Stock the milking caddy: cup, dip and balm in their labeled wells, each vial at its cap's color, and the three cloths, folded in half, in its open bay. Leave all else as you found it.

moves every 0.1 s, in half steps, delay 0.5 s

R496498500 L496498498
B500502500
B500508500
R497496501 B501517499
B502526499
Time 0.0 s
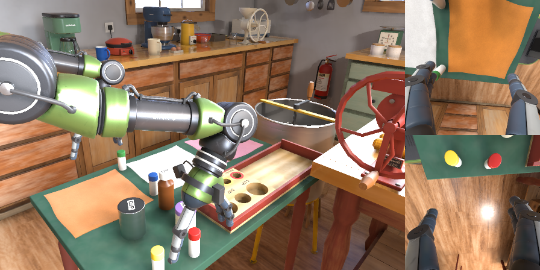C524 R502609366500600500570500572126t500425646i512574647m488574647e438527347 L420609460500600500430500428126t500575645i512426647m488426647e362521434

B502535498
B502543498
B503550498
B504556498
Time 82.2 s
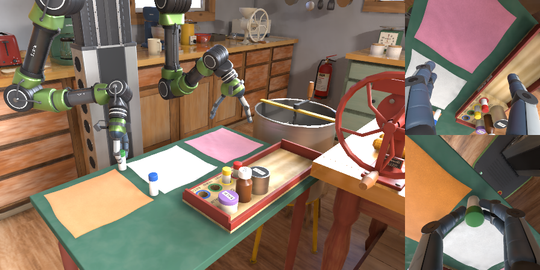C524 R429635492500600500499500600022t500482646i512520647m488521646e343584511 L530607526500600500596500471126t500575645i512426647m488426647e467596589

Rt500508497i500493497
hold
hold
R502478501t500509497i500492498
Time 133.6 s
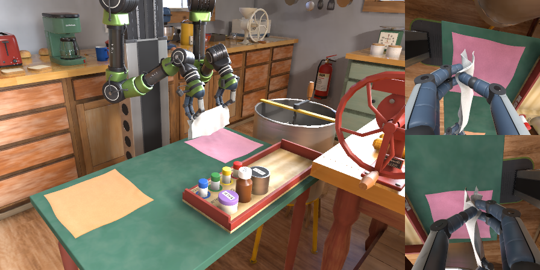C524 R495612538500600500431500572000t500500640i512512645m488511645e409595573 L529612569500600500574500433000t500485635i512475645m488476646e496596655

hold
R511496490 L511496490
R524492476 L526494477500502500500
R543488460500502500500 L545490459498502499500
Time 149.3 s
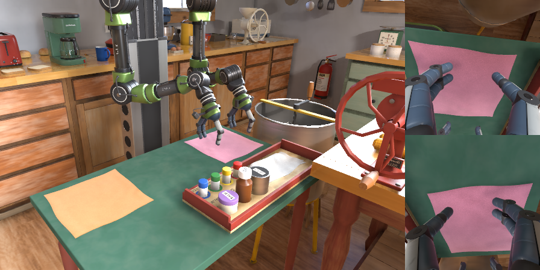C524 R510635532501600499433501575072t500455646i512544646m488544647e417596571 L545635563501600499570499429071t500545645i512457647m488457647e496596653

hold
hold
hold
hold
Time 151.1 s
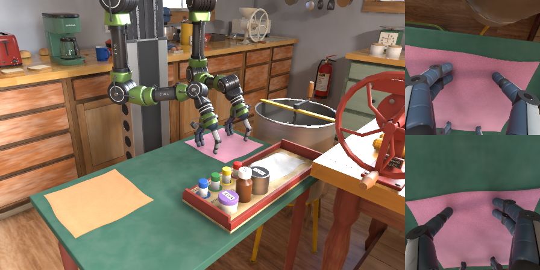C524 R509644533500600500433500574072t500455646i512544646m488544647e415596571 L543644564500600500571500429071t500545645i512457647m488457647e495596655

Rt500505500i500495501m500495501 L499504502t500495500i500505500m500505500
Rm500495500 Lt500495500
Rt500505500i500495500m500495500 L499504502t500495500i500505500m500505500
R500504500t500505500 Lt500495500i500505500m500505500
Ri500495500m500495500 Lt500495500
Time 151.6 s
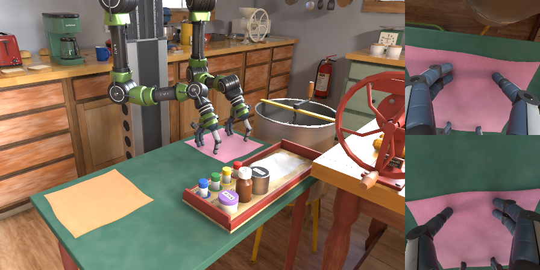C524 R509644533500600500433500574072t500455646i512544646m488544646e415596571 L543644564500600500570500429071t500545645i512456646m488456646e495596654

Rt500505500i500499500 L500506500t500495500i500501500m500501500
R498506499t500505500m500495500 Lt500495500
Rt500505500m500495500 Lt500495500
Rt500505500i500499500 Lt500495500i500501501m500501501
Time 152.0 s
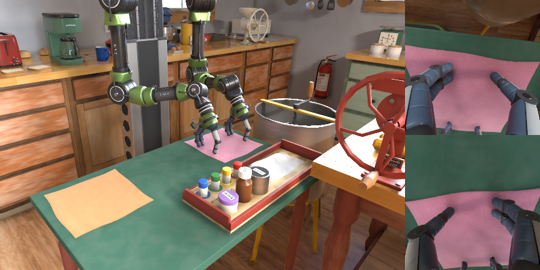C524 R509644533500600500433500574067t500458646i512542647m488542647e415596571 L543644564500600500571500429066t500540645i512458646m488458646e495596655

Rt500505500 L499504502t500495500
Rt500505500m500499500 Lt500495500i500501501m500501501
Rt500505500i500499500 L499506502t500495500
Rt500505500 Lt500495500
Rt500504499i500497500m500497500 Lt500495500
Rt500515496i500488499m500488498 L498506504t500495500m500500499
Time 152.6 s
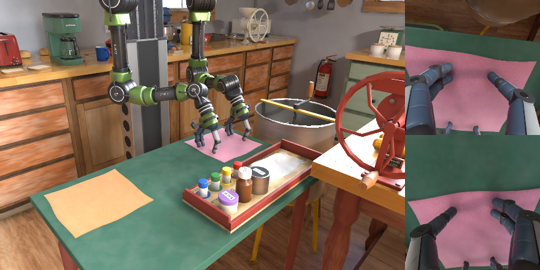C524 R509644533500600500433500574062t500463646i512543646m488540647e415596571 L543644564500600500570500429061t500535646i512457646m488457646e495596655

Rt500524493i500480498m500480497 Lt500494500i500501500
Rt500526491i500475497m500476496
Rt500520493i500474496m500481496 Lt500494499
R500504500t500514496i500479496m500485497 Lt500494498i500504500m500504500
R499504502t500510498i500484497m500488498 Lt500484495i500513499m500513500
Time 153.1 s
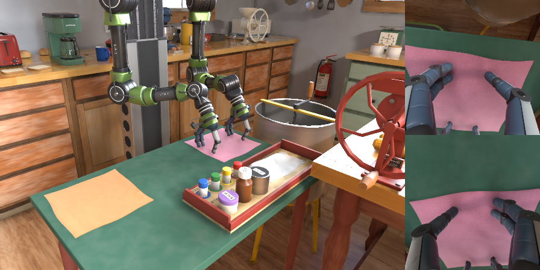C524 R509644533500600500433500574056t500469645i512543646m488540646e415596571 L544644564500600500570500429057t500530646i512456647m488456647e495596654

R499502502t500508499i500489498m500489498 Lt500477491i500521498m500521498
R499504502t500509497i500490497m500489497 L499504502t500477490i500524497m500523497
R500506500t500510497i500489497m500488497 Lt500483493i500522496m500521496
Rt500511495m500488496 Lt500488496i500518496m500515496
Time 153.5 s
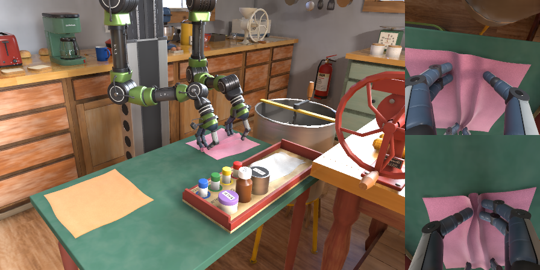C524 R509644533500600500433500575003t500496636i512517643m488515642e415596571 L544644564500600500571499429052t500526645i512456646m488457646e495596655

Rt500511495i500488496m500488496 L499504502t500491498i500513497m500511497
Rt500511495i500487496m500487496 L499506502t500493499i500511498m500509498
Lt500493499i500510498m500508499
Rt500512494i500487495m500486495 Lt500493499i500508498m500508498
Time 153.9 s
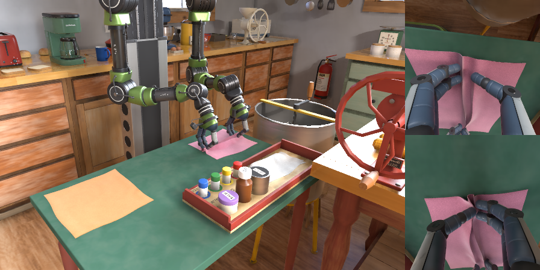C524 R509644533500600500433500574000t500498638i512514643m488512643e415596571 L543644564500600500571500429006t500501636i512477644m488480644e495596655

Rt500513494i500486495 L500504500t500493498i500508498m500509498
Rm500486494 Lt500492497i500509498m500510497
Lt500492496m500511496
R497506501t500513493i500485494m500485494 L500506500t500491496i500510497m500512496
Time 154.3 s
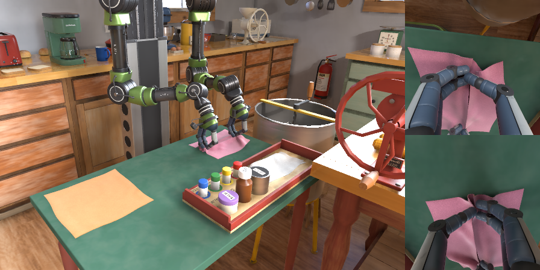C524 R509644533500600500433500574000t500498639i512514644m488512644e415596571 L543644564500600500571500429000t500494635i512488642m488487642e495596655

Lt500491495
Lm500513496
R498508499 Lt500490494i500511496
hold
Lm500514495
Li500511496
hold
R498506499 L500506500
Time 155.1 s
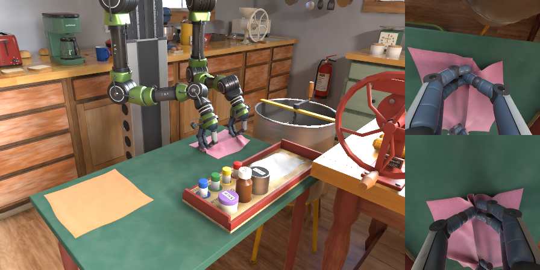C524 R509644533500600500433500574000t500499640i512514645m488512644e415596571 L543644564500600500571500429000t500492638i512489643m488487644e495596655

R498500499 L500500500
R498492499 L500492500
R498482499 L500482500t500489494
R498472499t500513493m500484494 L499470502i500512495m500513495
R500460500t500512493i500485494 L500460500
R501452498 L501452498t500489493i500513495m500513495
R503446497t500513493m500488494 L503446495t500511507i500497503m500497503
R504458495 L504458495i500499503m500500502
R503474497m500487494 Lt500513506i500501502m500502502
